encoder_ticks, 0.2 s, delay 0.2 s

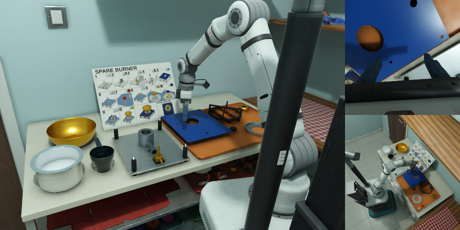R joints -18 29 101 0 51 -57, 563 165 104, -1 -1 -100, -96 26 1, 86. Torso joints 435. Base. Camera -451 436 585, 89 -18 -42, -19 -98 3
1841,2376,3202,2048,2625,1405,86,435,0,0,2048

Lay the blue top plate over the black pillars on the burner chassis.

1890,2493,3014,2045,2692,1146,86,435,0,0,2048
